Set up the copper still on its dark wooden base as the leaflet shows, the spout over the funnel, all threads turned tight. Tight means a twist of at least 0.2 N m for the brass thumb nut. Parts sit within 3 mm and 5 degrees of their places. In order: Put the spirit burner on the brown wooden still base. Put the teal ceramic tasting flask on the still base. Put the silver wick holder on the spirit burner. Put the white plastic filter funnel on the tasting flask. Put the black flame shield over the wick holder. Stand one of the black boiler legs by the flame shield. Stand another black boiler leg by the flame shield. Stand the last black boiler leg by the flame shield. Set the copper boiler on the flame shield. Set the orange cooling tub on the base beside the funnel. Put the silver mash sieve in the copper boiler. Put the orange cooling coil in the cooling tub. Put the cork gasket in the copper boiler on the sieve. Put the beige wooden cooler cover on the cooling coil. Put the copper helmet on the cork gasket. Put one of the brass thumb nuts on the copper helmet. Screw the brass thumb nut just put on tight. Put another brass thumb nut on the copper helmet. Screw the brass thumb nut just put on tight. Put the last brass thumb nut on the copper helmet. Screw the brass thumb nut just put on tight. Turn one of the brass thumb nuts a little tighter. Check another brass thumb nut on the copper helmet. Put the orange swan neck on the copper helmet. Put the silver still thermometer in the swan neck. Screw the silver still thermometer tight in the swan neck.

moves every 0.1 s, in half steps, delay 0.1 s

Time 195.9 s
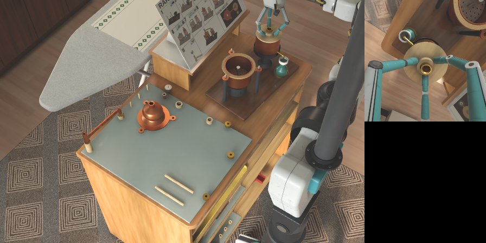C554 R571849608499600501416499553046t500471699i526515699m475515699e633771538

Rt500493501i505503501
R501494496m496502501
R501478496t500501500i497499500m503498500
R497458495t500510498i488493497m512493497
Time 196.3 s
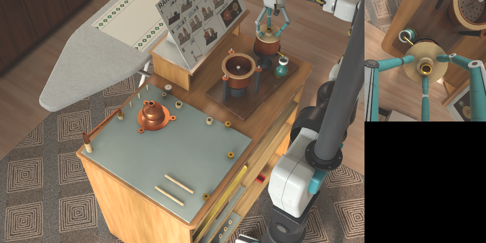C554 R571849608499600501416499553056t500466699i530517700m471517700e633771538

R484432489500502502500t500518496i479488494m521487494
R464426476500504500500t500522494i475485491m525485491
R430448458500510500500t500498502i504502503m495502503
R400478443500514500500t500491504
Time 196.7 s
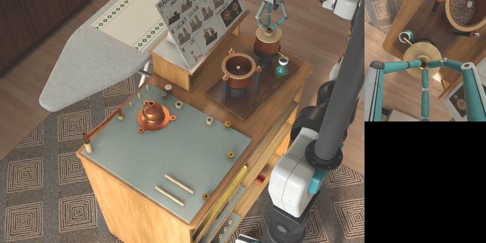C554 R566839605498600501417498555008t500486695i508504694m493504694e632770538

R382504432500516500500m485509506e454502523
R374516428500518500500e447504524
R372520426500518500500e441500525
R372522426500518500500e431508525
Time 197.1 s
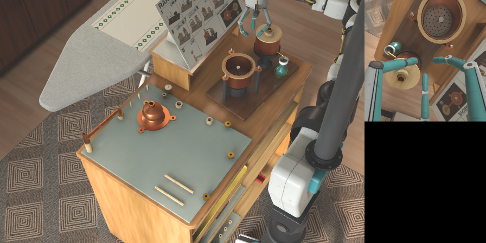C554 R547841595499600501422498563037t500475699i522512700m478512700e624771542

R370522426498518500500e427506524
R370522426498518500500
R371522424498520502500
R371522424500520502500
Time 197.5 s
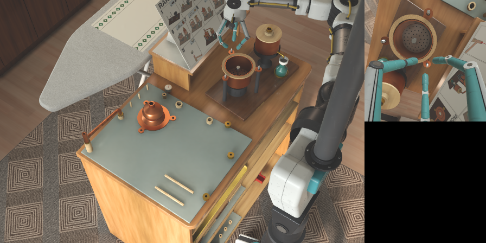C554 R527845584500600500429499570037t500475699i522512700m478512700e612772545

R373522424500518502500
R371522424500518500500
R370522426500518500500
R370522426500518500500e394510505
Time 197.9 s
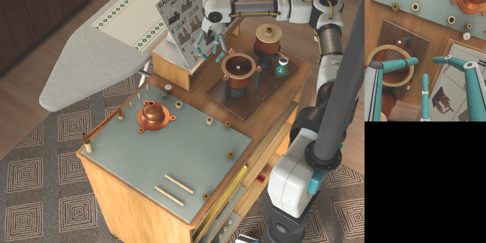C554 R507849573500600500436500577037t500475699i522512700m478512700e596774548

R372520426500518500500
R372520426500518500500
R370520426500520502500
R370522426500520502500
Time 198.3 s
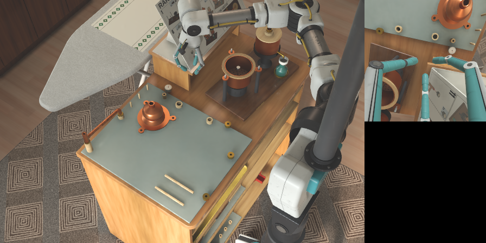C554 R487852562500600500444500583037t500475699i522512700m478512700e578776547

R370522426500518502500
R372522426500518500500e380514468
R370522426500518500500e377512459
R376526429502518500500
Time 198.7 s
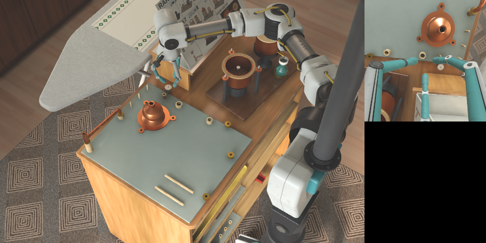C554 R467856550500600499453501588037t500475699i522512700m478512700e558778542

R397542438502514500500
R423558453502512502500
R454562470
R478554484500504502500
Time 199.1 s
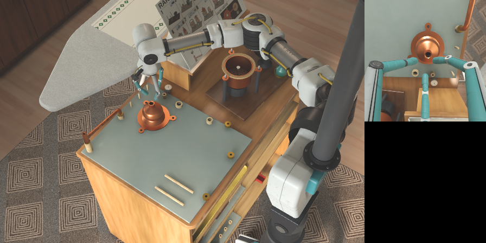C554 R452864542500600500460500591037t500475699i522512700m478512700e544782536

R493534493
hold
hold
hold
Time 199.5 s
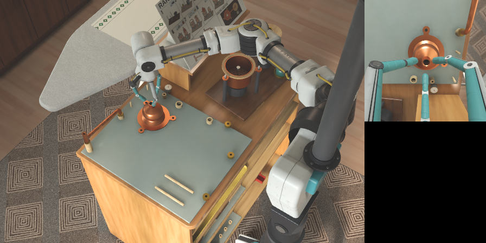C554 R451869542500600499460500592037t500475699i522512700m478512700e543785535

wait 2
R500500498
R500510500
R500522502502500500500
R500530502
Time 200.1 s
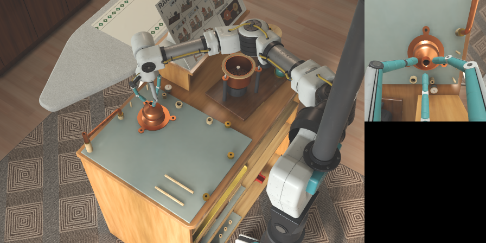C554 R451870542500600500460500592037t500475699i522512700m478512700e543786535

R500534500
R500534498
R501530496
R500520498
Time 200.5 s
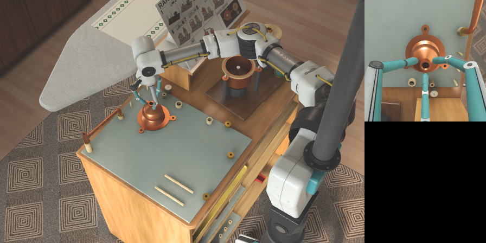C554 R451876542500600500460500592037t500475699i522512700m478512700e542789534

Re494498499
hold
Rt500502500i497499500m503499500
Rt500508500i492496500m508496500
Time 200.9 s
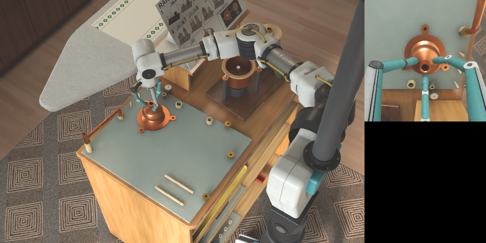C554 R451878543500600500460500592037t500475699i521512700m479512700e542788534

Rt500511500i490494500m510494500
Rt500502500i497498499m503498499
Rt500508498i489493496m511493496
Rt500515494i480489491m520488491
Rt500520493i474485489m526485489
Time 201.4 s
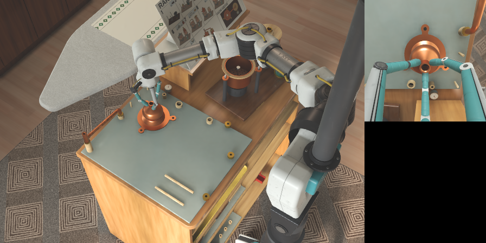C554 R451878543500600500460500592017t500485698i513508699m488508699e542788534

Rt500519493
hold
Rt500512496i483490493m515489493
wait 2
R501476496
R505454497
R521420497t500513496i482489493m517488493
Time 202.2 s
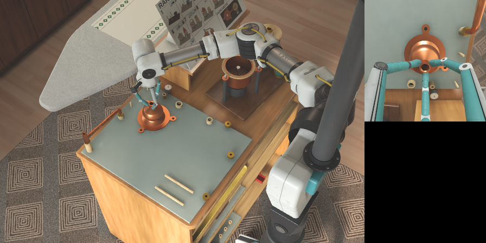C554 R451876543500600500460500592017t500484698i512508699m487508699e543787534

R545398497500502500500t500516494i480487491m520487491
R575388498t500518494i478486490m522486490
R602390499500504500500t500519493i477485489m524485489
R618398499500504498500
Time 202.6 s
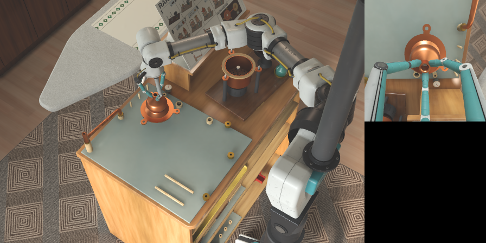C554 R460861543499600500461499592017t500484698i512508699m487508699e553781540

R626400501500506498500e619454540
R628404501e622458533
R627404503498506498500e619454526
R630408510498506498500
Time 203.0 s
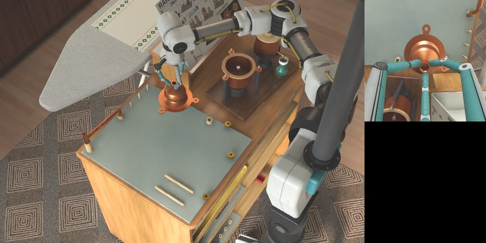C554 R480846544499600501463499593017t500485698i512508699m487508699e573774547

R631414518498506498500
R631420530498506498500
R631428542
R631436556500506500500
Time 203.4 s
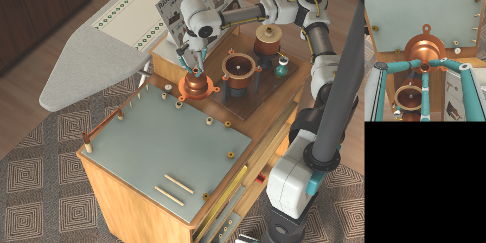C554 R500834549499600501466499594017t500485698i512508699m487508699e592769548

R629444566e620484486
R627452576500506498500i478484489e610486482
R624456582500506498500
R622462585
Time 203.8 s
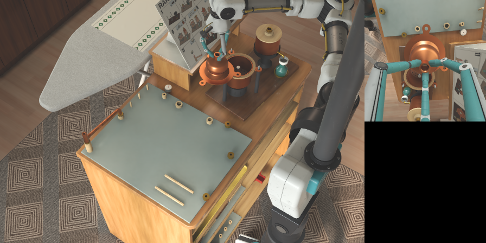C554 R520826560499600501469499595017t500484698i512507699m488508699e610767546

R618470585500506498500
R594500568
R567536548
R536554524
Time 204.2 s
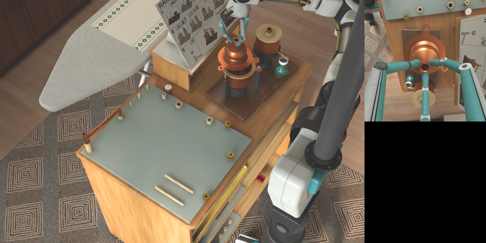C554 R536825572499600500471500596017t500484698i512507699m488508699e622768542

R515552509
R506534501
R501516496
hold
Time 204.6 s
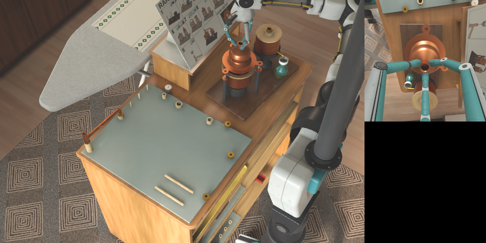C554 R538833574500600501472500596017t500484698i512507699m488508699e624769542

hold
hold
hold
R501496496500498500500
R501498496500496500500
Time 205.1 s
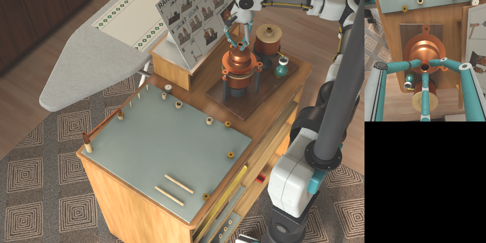C554 R538833574500600501472499596017t500484698i512507699m488508699e624769542

R499502496500494500500
R499504496502494500500t500518494i478483489
R499506496502494500500
R499508496
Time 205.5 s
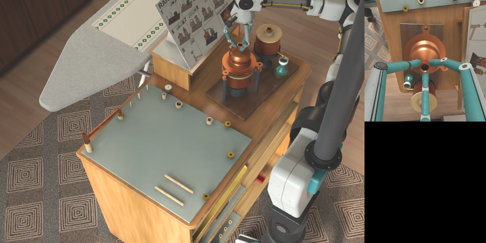C554 R538834574500600501469499595017t500484698i512507699m488507699e624770542

R501510496
R501512496
R501512496
R501512496
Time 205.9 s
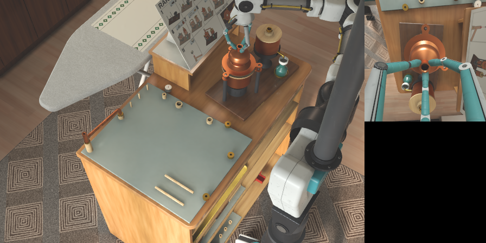C554 R537836574500600501467499595017t500484699i513507699m488507699e624770542

R501510496
R501506496
R501502496m522484489
hold
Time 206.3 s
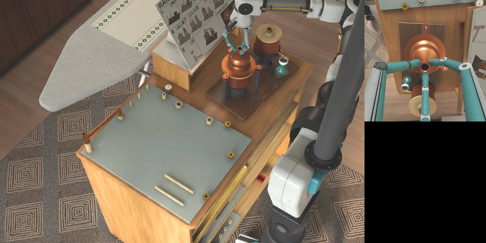C554 R538838574500600501468499595017t500484699i513507699m488507699e624771542

hold
R501500496t500510497i487491495m513491495
Rt500501500i499499500m501499500
Rt500499500i501500500m499500500
Rt500499500i501501500m499501500
Rt500498500i502501500m499501500
Rt500498500i502501500m498501500
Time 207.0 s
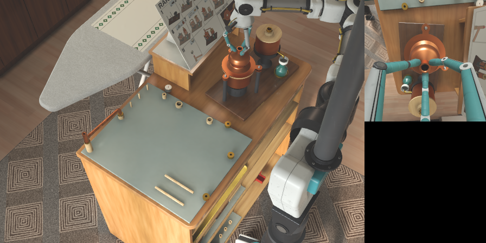C554 R538839574500600501468499595022t500482699i515508699m486509699e624771542

Rt500493500i507504500m493504500
Rt500495500
Rt500496500
R500496498
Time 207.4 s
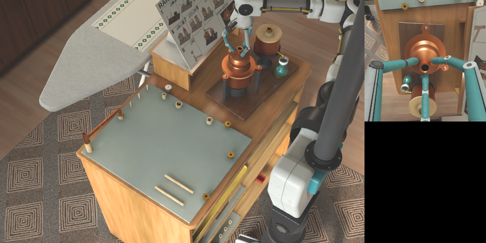C554 R538839574500600501467499595036t500476699i521512699m479513699e624771542

R500488498m499500500
R500470498
R499448492500496500500
R497426481500488500500
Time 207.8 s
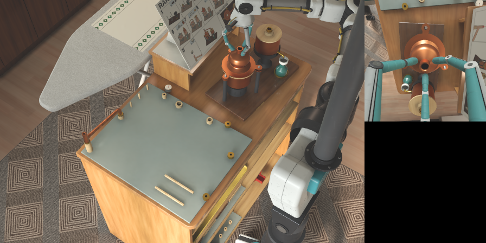C554 R538836574500600501467499594037t500475699i522512699m478513699e624770542

R491432458500468500500
R480470426500438500500
R472516398500412500500e504498501
R469550383500394498500
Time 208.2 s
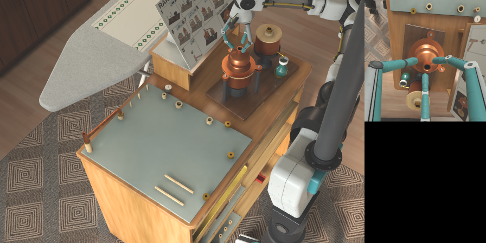C554 R535830565499600501444499583037t500475699i522512699m478513699e624769542

R469572381498388498500
R472588388498386500500
R475600396498386500500
R477610407498386500500
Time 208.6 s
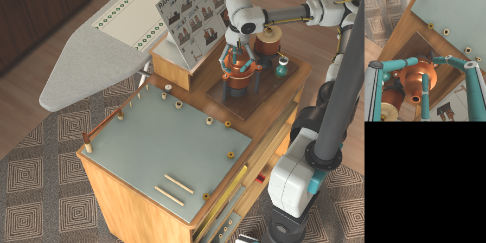C554 R531843548500600501407500536037t500475699i522512699m478513699e622771542

R478616413500386500500e479528507
R477618417500388500500e474528508
R481622422500394502500
R483624430498406502500
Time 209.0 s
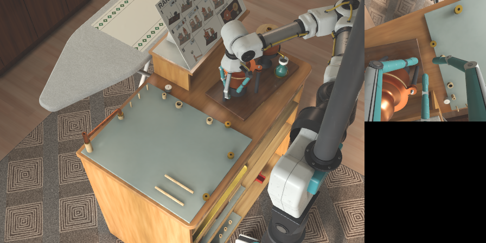C554 R527861535500600501403500476037t500475699i522512699m478513699e617776544

R489628445498426500500
R492624464500452500500
R495612479
R498588489
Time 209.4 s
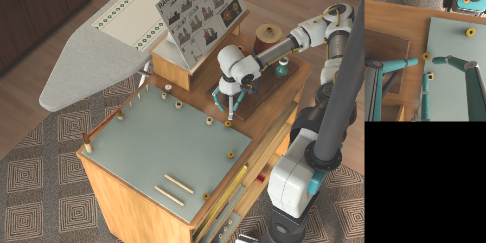C554 R525881529500600500416500446037t500475699i522512699m478513699e612783544

R501560494500496502500
hold
hold
R500502498
